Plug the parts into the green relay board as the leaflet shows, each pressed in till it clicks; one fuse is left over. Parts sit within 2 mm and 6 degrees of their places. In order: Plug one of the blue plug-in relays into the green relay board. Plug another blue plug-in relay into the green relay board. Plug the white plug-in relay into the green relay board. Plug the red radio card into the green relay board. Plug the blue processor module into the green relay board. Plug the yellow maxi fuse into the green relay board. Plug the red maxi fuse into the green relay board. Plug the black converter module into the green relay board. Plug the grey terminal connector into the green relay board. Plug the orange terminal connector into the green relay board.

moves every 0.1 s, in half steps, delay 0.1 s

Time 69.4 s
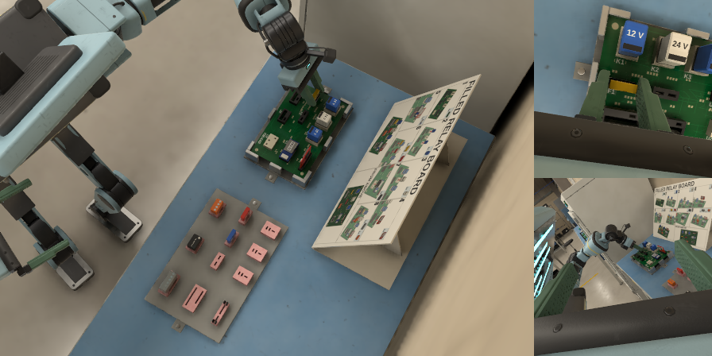C566 R413796366581507558554530421110e350866318 L535885469538590477449500414037e474849546

L498502501
hold
hold
hold
L500484500
L499468498
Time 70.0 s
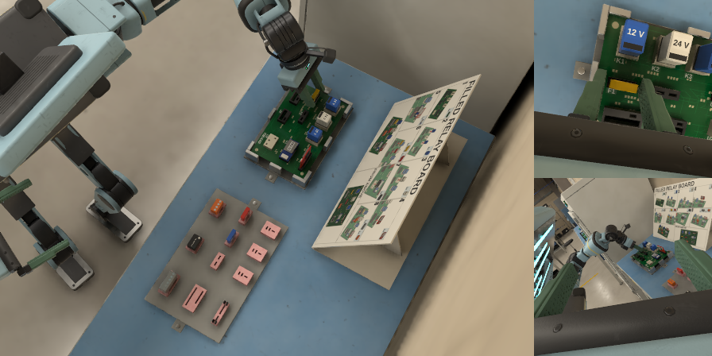C566 R413796366581507558554530421110e350866318 L535885469538590477449500414038e474849546

L495464489
L487468475
L472478446
Re500498500 L457488423500500500507e535494456
L451498410501500502500
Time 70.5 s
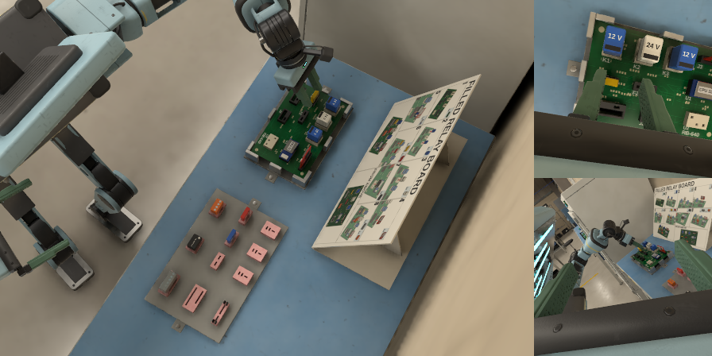C566 R413796366581507558554530421110e350866318 L532877463538590477449500414038e478849542

L448500407
L447506408
L447506408
L448506407e536494416
L448504407e532494414
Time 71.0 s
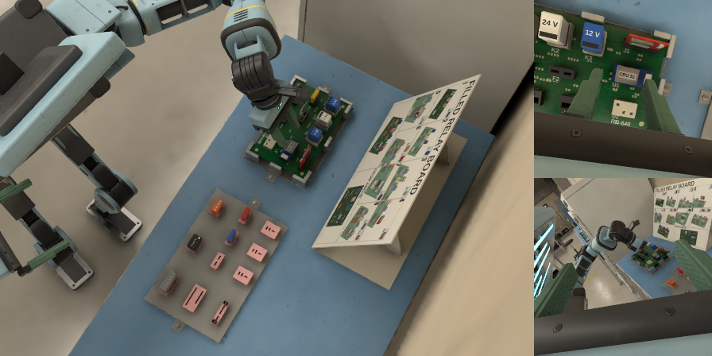C566 R413796366581507558554530421110e350866318 L517877438537590478450500414045e489848524

L448504407e527490410
L448504410501500502500e521492406
L449502411
L451506414
L457510423
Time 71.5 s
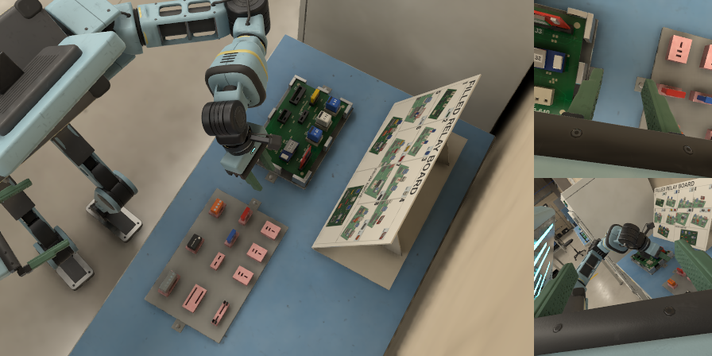C566 R413796366581507558554530421110e350866318 L503878412537591478450500414045e496846498

L465510437
L475512459
L487512478
L496508491
hold
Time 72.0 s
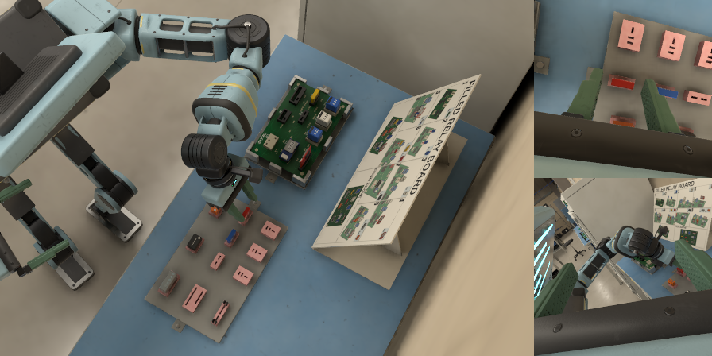C566 R413796366581507558554530421110e350866318 L494881397536591478450500414045e496847482

hold
hold
L498510501500500500496
L498520501
L501530502
L501532502
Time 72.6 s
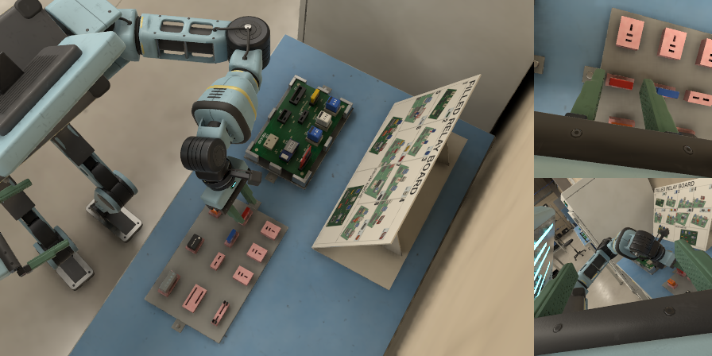C566 R413796366581507558554530421110e350866318 L494884397536591478450500414041e496849482

L500526500
L499516498e502504506
L499508498e502498506
hold
hold
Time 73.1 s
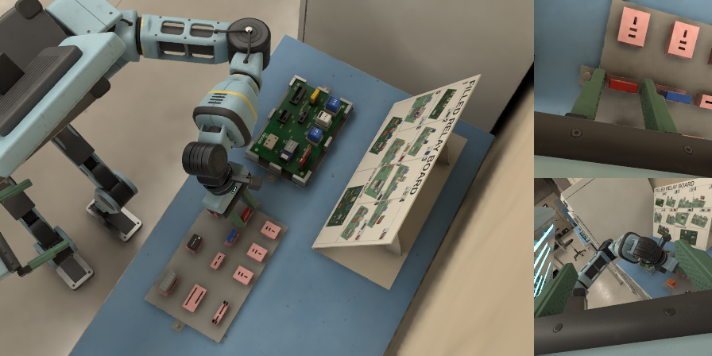C566 R413796366581507558554530421110e350866318 L494890397536591478450499414041e496851482

L500500500500500500478
hold
hold
hold
hold
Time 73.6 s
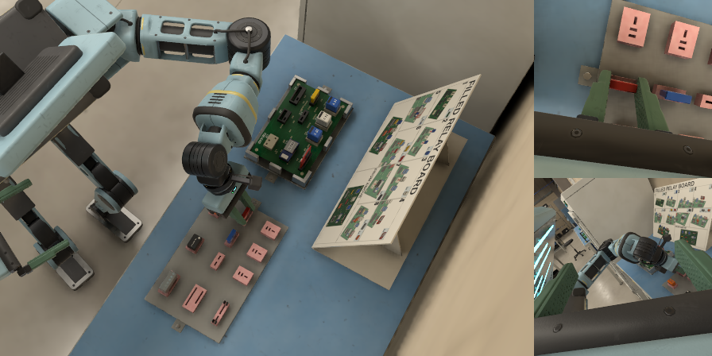C566 R413796366581507558554530421110e350866318 L494890397536591478450499414028e496851482

hold
L500486500
L502474503
L510466520
L522464541
L535468563
L546476582
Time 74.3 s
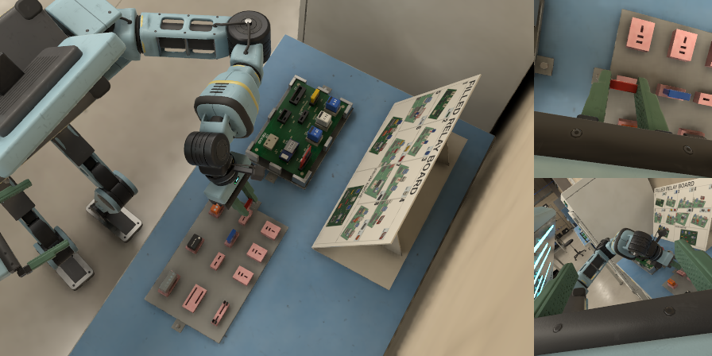C566 R413796365581507558554530421110e350866318 L497883402537590478449499414028e496848487

L551478592
L551480592e485494599
L551482592e478492597
L551482592
L549484590
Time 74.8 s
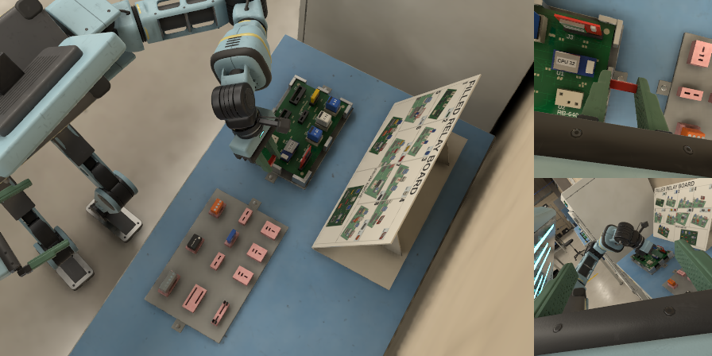C566 R413796366581507558554530421110e350866318 L510877426537590478449499414028e493847513

L551484589
L550488587
L546498582
L538516567
L529530551
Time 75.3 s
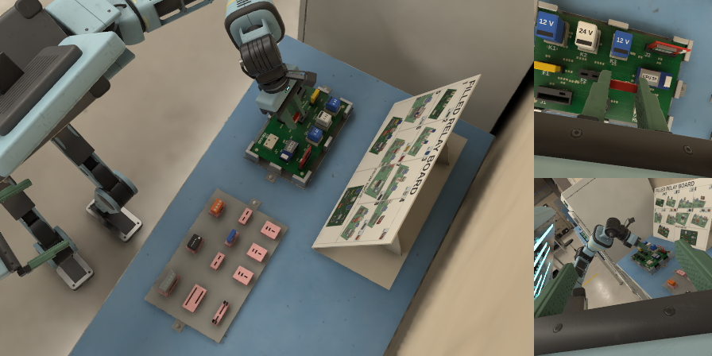C566 R413796366581507558554530421110e350866318 L524874450537590478449499414028e484848533

L516532530
L505524511
L500514503
L500504500
hold
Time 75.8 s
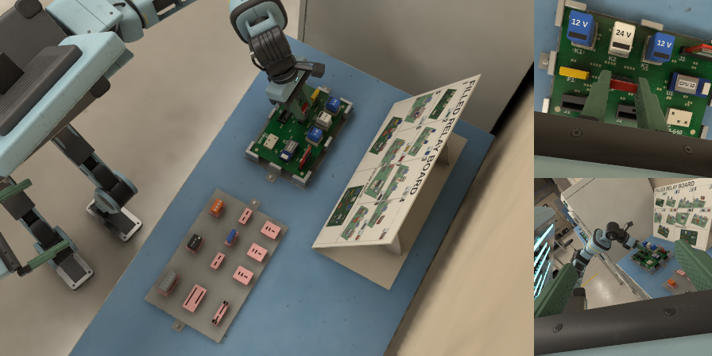C566 R413796366581507558554530421110e350866318 L528880458537590478449500414028e480849539

hold
L502504499
L503508498
L502510499
L500512500
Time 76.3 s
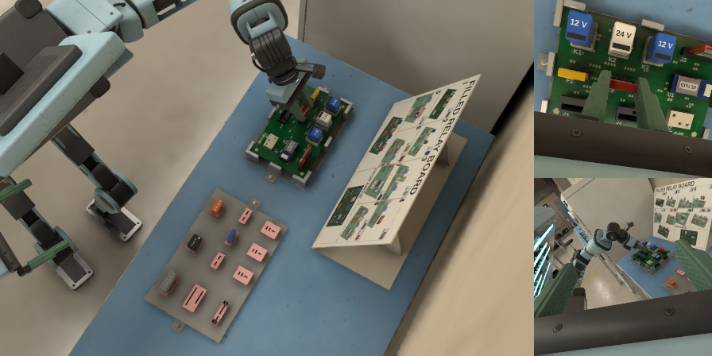C566 R413796366581507558554530421110e350866318 L528881457537590478450500414028e480849539

L500516500
L502520499
L502526499
L503526498
L503526498
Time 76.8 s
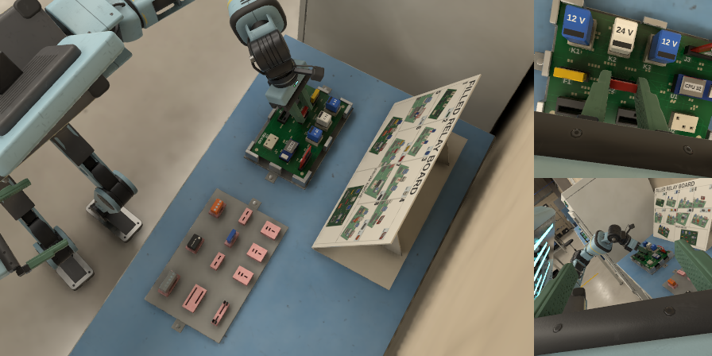C566 R412796366581507558554530421110e350866318 L528884457538590478450500414028e479850540

L504516499
L502506499
L500498500
L500496500
L500494500
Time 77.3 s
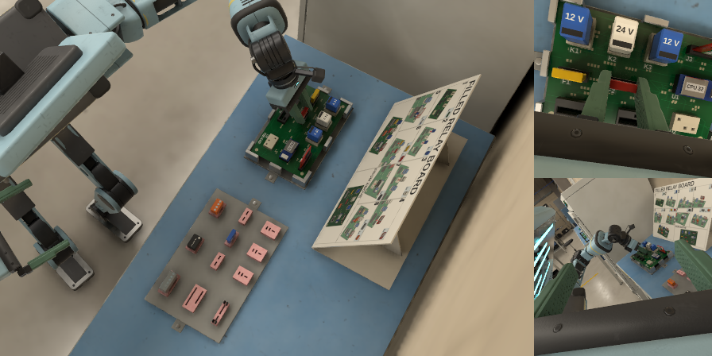C566 R413796366581507558554530421110e350866318 L528885457537591478450500414028e480850540

hold
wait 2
L500500500
L500504500500500500510
hold
hold
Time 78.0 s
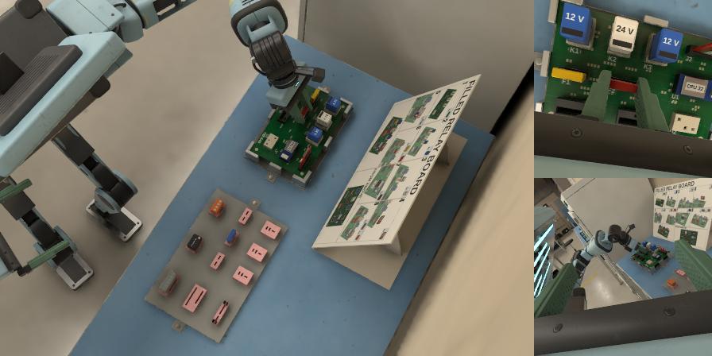C566 R413796366581507558554530421110e350866318 L528885457537590478450500414030e480850539

hold
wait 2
L500486500
L499470498
L492464489
L480468475
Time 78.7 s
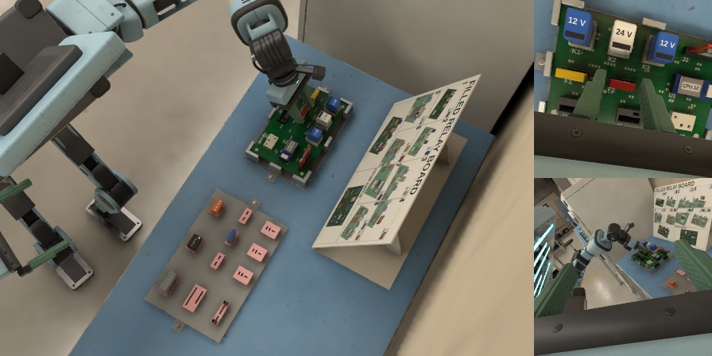C566 R413796366581507558554530421110e350866318 L528881457537590478450500414038e480849539

L460480450501500502500e526492464
L441492427502500503510e535488446
L432502416502500503500
L431506417
L431508417502500503500
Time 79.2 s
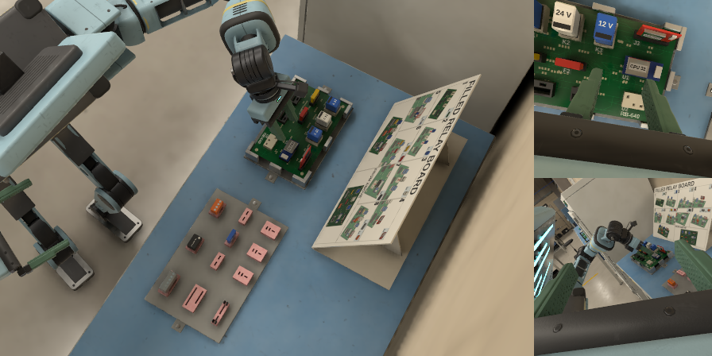C566 R413796366581507558554530421110e350866318 L516877442535591479450500414048e487847527

L431506417
L432506416501500504500e525490408
L431508417501500504500
L430508415
L430508415502500503500
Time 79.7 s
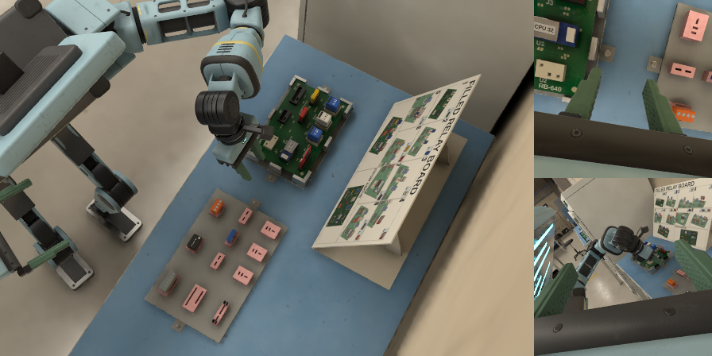C566 R413796366581507558554530421110e350866318 L497879419532593481450499413048e495846503

L432506416
L431508417502500503500e494492399
L432508418e486488402
L436508420500500503500
L443510430500500503500
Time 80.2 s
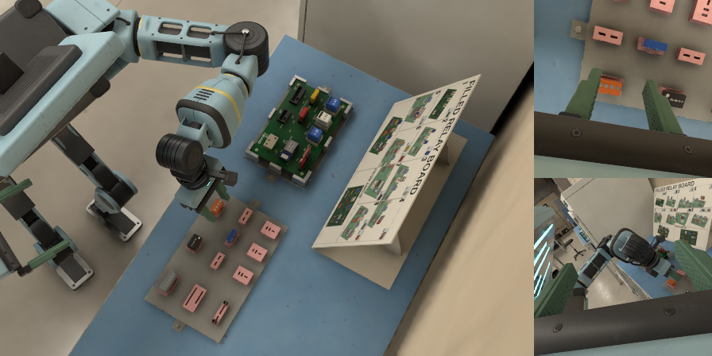C566 R413796366581507558554530421110e350866318 L477881396530594483450500413048e494844473

L451512442
L468512462
L482514478501500502500
hold
L499502498
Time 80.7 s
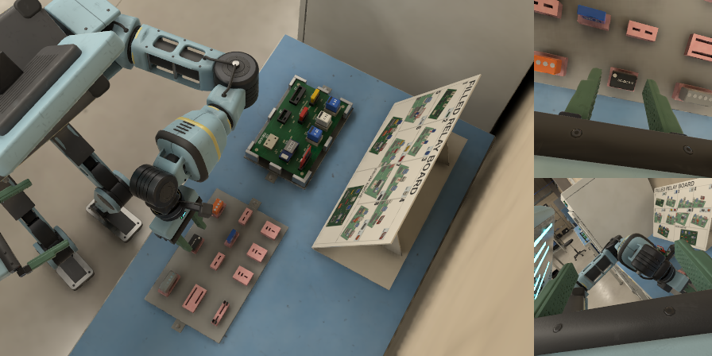C566 R413796366581507558554530421110e350866318 L466884382528594483450500413048e489845457

hold
hold
L501516502497502500496
L500530503
L498530501
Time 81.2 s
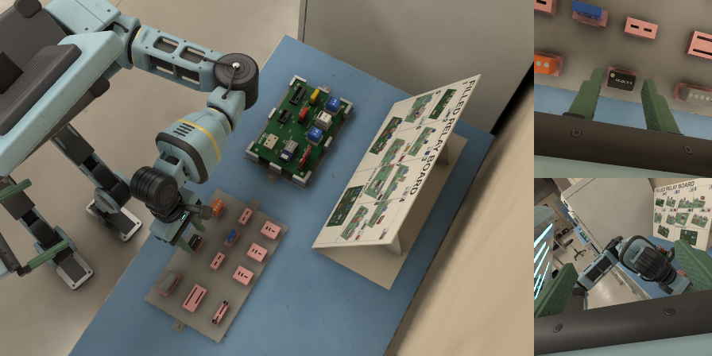C566 R413796366581507558554530421110e350866318 L466887382528594482450499414044e489846457

L500524500
L500514500
hold
hold
L500500500500500500478
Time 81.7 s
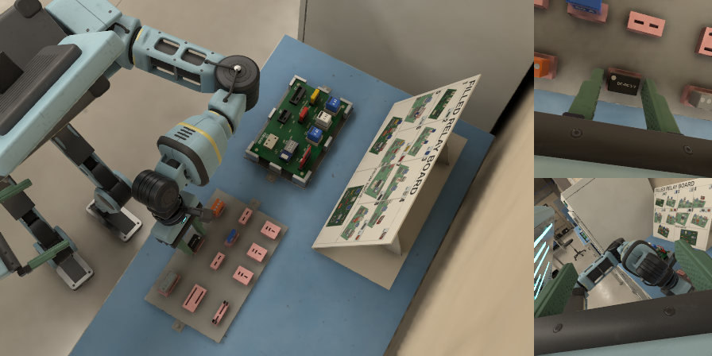C566 R413796366581507558554530421110e350866318 L466891382528594482450499414044e490849458

hold
hold
hold
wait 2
L500486500
L502472503
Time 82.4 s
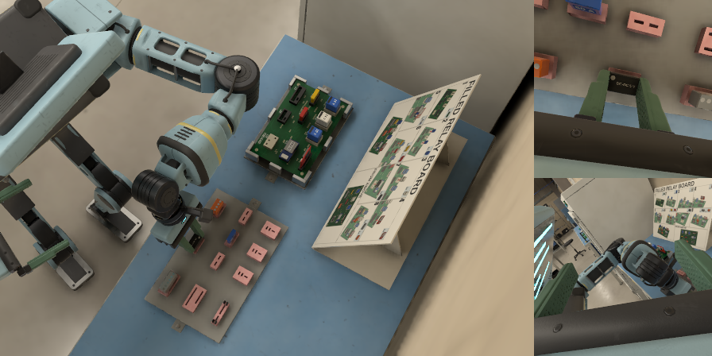C566 R413796366581507558554530421110e350866318 L466891382528594482450498414031e490849458

L516462523
L533460546
L548470567
L557482580e523492591
L562490586e519492602
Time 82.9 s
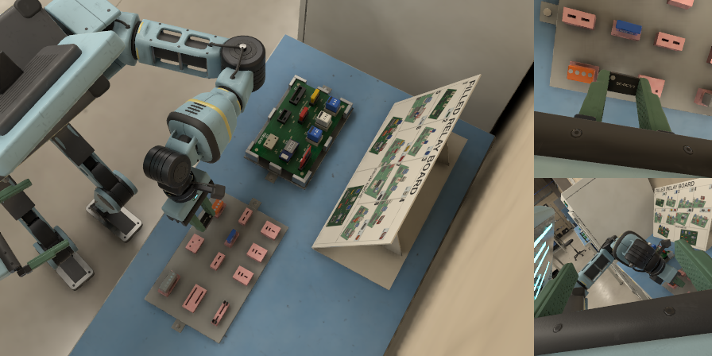C566 R413796366581507558554530421110e350866318 L474882393528594482449498414031e493846468

L562492586
L560492585
L559496586
L559496586
L560494585
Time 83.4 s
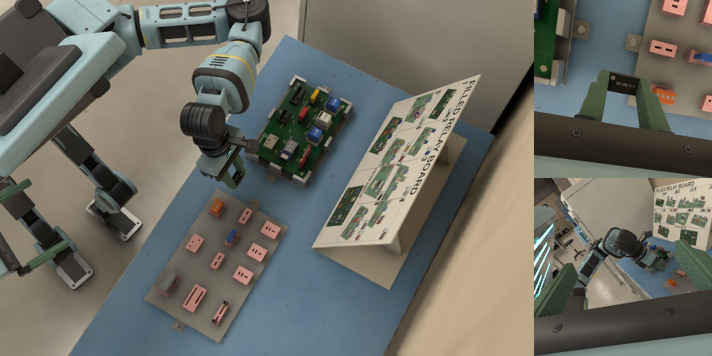C566 R413796366581507558554530421110e350866318 L491880417528594482449498414031e496846497

L559494583500502500500
L556498578
L549506568
L539512555
L526516536
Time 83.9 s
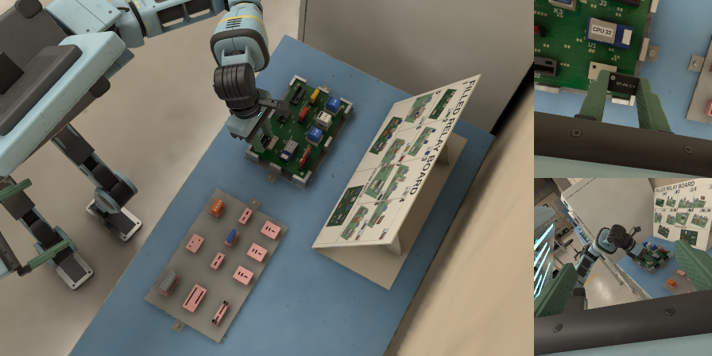C566 R413796366581507558554530421110e350866318 L506880438528594481449498414031e490848522

L513516518
L505510507
hold
hold
hold
L500504497502498499500
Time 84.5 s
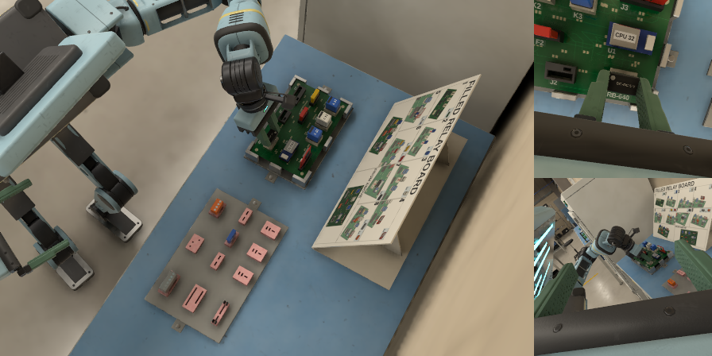C566 R413796366581507558554530421110e350866318 L508883442528594482449499414031e487849527

L500508497
L500510497
L500510500
L500512500
L500516500
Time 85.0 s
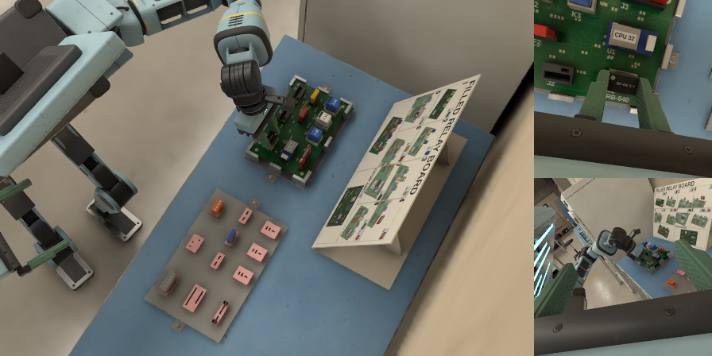C566 R413796366581507558554530421110e350866318 L508884442529594482449499414031e488850526

L502522499
L502526499
L502524499
hold
L502508499e500494497
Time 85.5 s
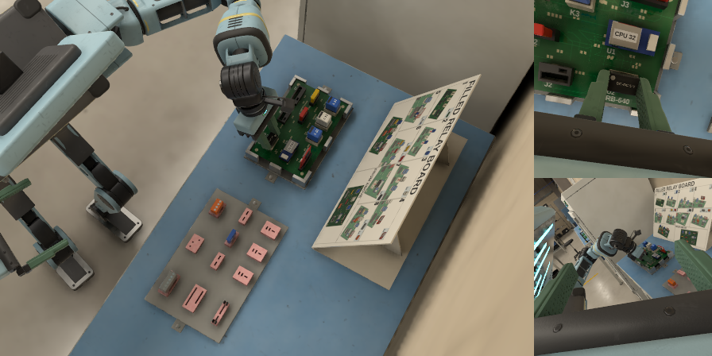C566 R412796366581507558554530421110e350866318 L508886442530594482449499414031e487850527

L500498500
L500496500501500502500
hold
L500496500
hold
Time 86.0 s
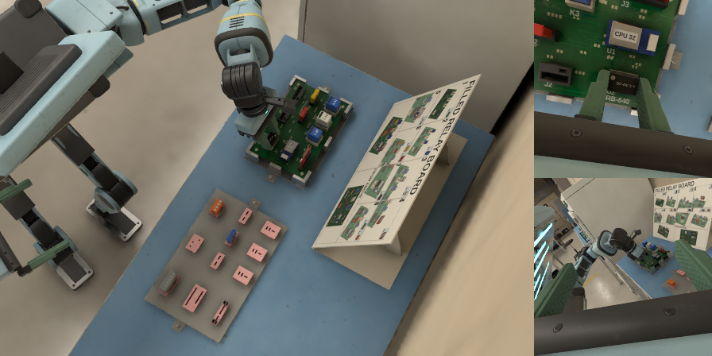C566 R413796366581507558554530421110e350866318 L508886442528594483449500414031e487850527

hold
L500500500
L500504500500500500510
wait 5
L500486500
L498472497
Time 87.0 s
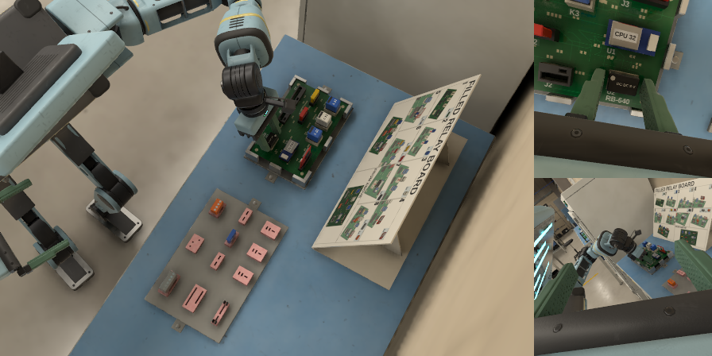C566 R413796366581507558554530421110e350866318 L508886442528594483449500414041e487850527

L486468480499500498500
L474474460
L459484436500500497500
L445492416500500497521e530488415
L441498410498500497500
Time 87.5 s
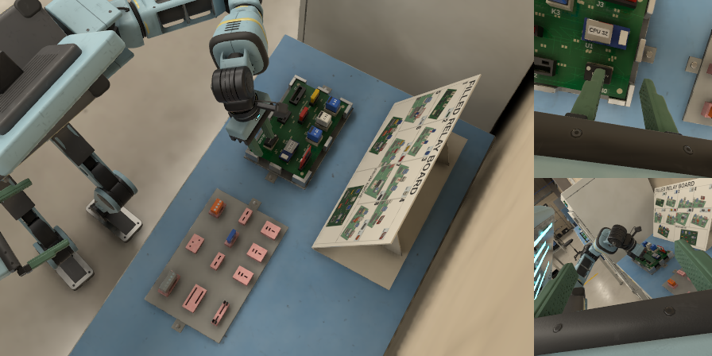C566 R413796366581507558554530421110e350866318 L503879433530594482449500414041e491848517

L439500411
L439502411499500498500
L441504410498500497500e505490393
L441502410498500497500
L441500410498500497500
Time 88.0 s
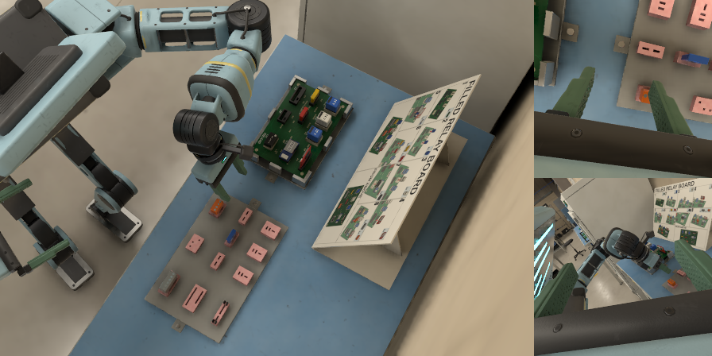C566 R413796366581507558554530421110e350866318 L486880408532593481450500414062e496846489

L441502410498500497500
L439502411498500497500
L439502411e467492398
L442502411496500498500e460486406
L442502411
